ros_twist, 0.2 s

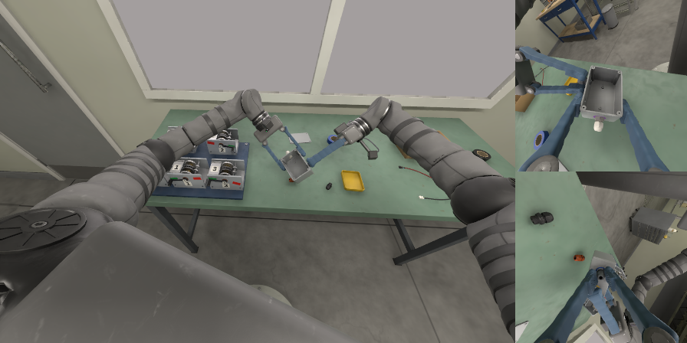R 549 23 115, -56 60 -57, -73 -3 68, 15. L 553 91 93, -18 -76 -62, -56 60 -58, 69. Camera 90 30 571, 58 25 -77, 39 -92 0

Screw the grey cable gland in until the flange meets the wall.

right_twist: {linear: {x: 0.002, y: 0.002, z: -0.002}, angular: {x: -1.20, y: 1.27, z: -1.24}}
right_gripper: {position: 0.009}
left_twist: {linear: {x: 0.000, y: 0.000, z: 0.000}, angular: {x: 0.00, y: 0.00, z: 0.00}}
left_gripper: {position: 0.059}
